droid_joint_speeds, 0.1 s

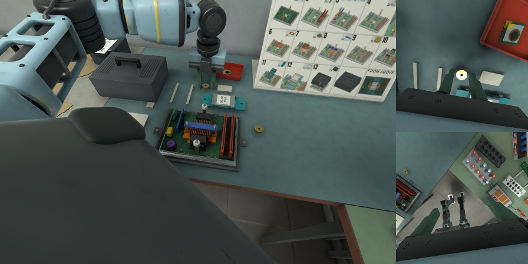R joints 152 42 -71 109 -55 116 -101, 387 -192 316, 0 0 -100, 0 -100 0, 110. L joints 128 54 -99 86 93 -85 66, 574 365 20, -1 1 -100, 55 -84 -1, 34. Torso joints 308. Base. Head 43 54. Camera 198 50 398, 43 40 -81, 69 -73 0

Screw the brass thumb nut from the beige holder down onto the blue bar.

[0.00, 0.00, 0.00, 0.00, 0.00, 0.00, 0.00, 0.00, 0.00, 0.02, 0.00, 0.04, -0.01, 0.00, 0.03, 0.69, 0.000, 0.000, 0.000, 0.00, 0.00, 0.00]
